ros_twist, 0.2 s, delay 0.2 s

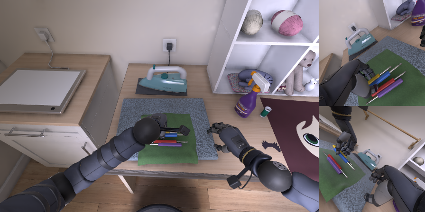R 407 -212 832, 46 19 -87, 80 34 50, 40, tips 15 19 125, 21 74 126, 4 74 126, -13 75 122, -27 76 109. L 444 -16 820, 1 -12 -99, -99 10 -2, 21, tips 15 -28 124, 21 -65 126, 4 -63 126, -12 -62 121, -27 -60 109. Base. Head 0 50. Camera 127 0 1369, 64 0 -77, 0 -100 0

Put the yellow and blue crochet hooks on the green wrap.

right_twist: {linear: {x: 0.000, y: 0.000, z: 0.000}, angular: {x: 0.00, y: 0.00, z: 0.00}}
right_gripper: {position: 0.040}
right_thumb: {thumb_x: 0.000, thumb_y: 0.000, thumb_z: 0.000}
right_index: {index_x: 0.000, index_y: 0.000, index_z: 0.000}
right_middle: {middle_x: 0.000, middle_y: 0.000, middle_z: 0.000}
right_ring: {ring_x: 0.000, ring_y: 0.000, ring_z: 0.000}
right_little: {little_x: 0.000, little_y: 0.000, little_z: 0.000}
left_twist: {linear: {x: -0.016, y: 0.000, z: -0.045}, angular: {x: 0.00, y: 0.00, z: 0.00}}
left_gripper: {position: 0.006}
left_thumb: {thumb_x: 0.000, thumb_y: 0.000, thumb_z: 0.000}
left_index: {index_x: 0.000, index_y: 0.000, index_z: 0.000}
left_middle: {middle_x: 0.000, middle_y: 0.000, middle_z: 0.000}
left_ring: {ring_x: 0.000, ring_y: 0.000, ring_z: 0.000}
left_little: {little_x: 0.000, little_y: 0.000, little_z: 0.000}
cmd_vel: {linear: {x: 0.000, y: 0.000}, angular: {z: 0.00}}
head: {pan: 0.00, tilt: 0.00}
